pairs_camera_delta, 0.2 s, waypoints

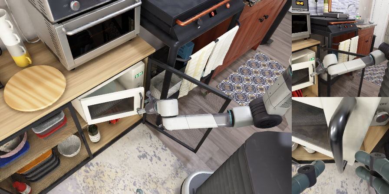R -15 49 1125, -49 2 87, 74 -52 43, 40, tips 0 -29 145, 12 27 146, -12 28 146. L 55 253 492, 24 -73 64, 97 22 -11, 126, tips 0 75 145, 12 -74 147, -12 -74 147. Camera 1093, 6 -59 -81

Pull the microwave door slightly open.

R: position x=+18 y=+10 z=-20 rotation rx=+0.0 ry=+0.0 rz=+0.0 grip=+12 thumb thumb_x=+0 thumb_y=-5 thumb_z=+0 index index_x=+0 index_y=+8 index_z=+0 middle middle_x=+0 middle_y=+7 middle_z=+0 | L: position x=+0 y=+0 z=+0
